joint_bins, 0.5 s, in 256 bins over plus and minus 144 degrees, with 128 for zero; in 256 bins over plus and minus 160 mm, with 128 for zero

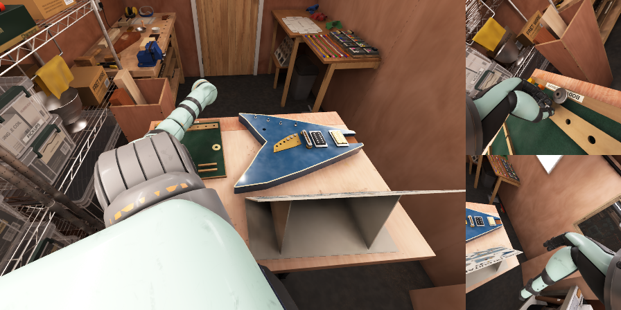R joints 147 41 -86 88 -103 109 -138, 340 38 574, 0 0 -100, 100 0 0, 81, tips 13 -10 103, 18 89 104, 3 90 105. L joints 1 52 27 64 49 -121 136, 199 752 39, 0 0 -100, 71 -70 0, 3, tips 14 -31 104, 20 -46 105, 5 -47 106. Torso joints 434. Base. Head 60 49. Camera 31 71 604, 32 57 -75, 87 -50 0

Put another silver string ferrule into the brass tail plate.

128 128 128 128 128 128 128 255 128 128 128 128 128 128 128 128 128 129 127 133 138 134 113 131 0 127 127 128 128 128 128 128 128 128 128 128 128 128 128 128
